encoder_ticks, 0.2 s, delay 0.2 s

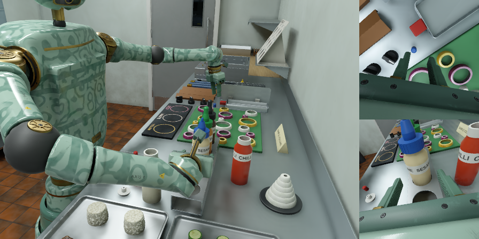R joints 82 42 -99 75 -28 60 -119, 539 -95 985, 0 95 -30, 100 0 0, 72. L joints 64 66 -49 64 100 -103 -112, 510 603 963, 14 11 -98, 67 -74 1, 36. Torso joints 342. Base. Camera 648 -761 1387, -22 89 -39, 97 25 2
2984,2521,918,2906,1726,2728,696,72,2781,2794,1487,2775,3189,877,770,36,342,0,0,2048

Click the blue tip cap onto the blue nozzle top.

2984,2521,918,2905,1726,2729,696,72,2758,2776,1489,2719,3151,934,732,36,342,0,0,2048
